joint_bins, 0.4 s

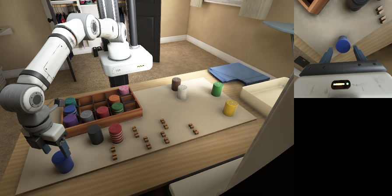R joints 30 68 42 0 71 4, 707 -368 108, -1 1 -100, 56 83 0, 68. Torso joints 483. Base. Camera 1115 -190 559, -76 27 -59, 36 93 -2

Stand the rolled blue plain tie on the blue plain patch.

128 129 127 128 128 128 157 128 128 128 128
